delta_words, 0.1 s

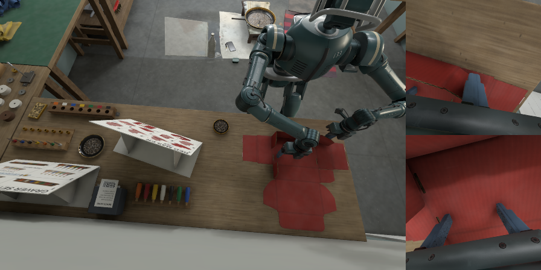R 455 891 247, -1 100 -9, 100 0 -7, 86. L 658 868 337, -15 99 -8, 99 15 -7, 0. Base. Camera 906, 2 93 37, 100 -2 0

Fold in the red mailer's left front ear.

R down 16 tipright 1 close 1 L left 35 near 26 tipaway 0 open 1 B500500500
